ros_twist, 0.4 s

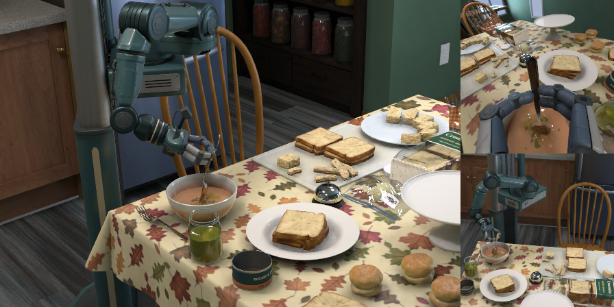R 201 -364 166, 90 -12 -42, -16 -99 -6, 5, tips 0 -11 109, 10 8 109, -10 8 109. Camera 89 -2007 918, 8 91 -41, 99 -11 -3

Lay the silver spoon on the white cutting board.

twist: {linear: {x: 0.063, y: -0.004, z: -0.019}, angular: {x: 0.15, y: 0.69, z: 0.04}}
gripper: {position: 0.000}
thumb: {thumb_x: 0.000, thumb_y: 0.000, thumb_z: 0.000}
index: {index_x: 0.000, index_y: 0.000, index_z: 0.000}
middle: {middle_x: 0.000, middle_y: 0.000, middle_z: 0.000}
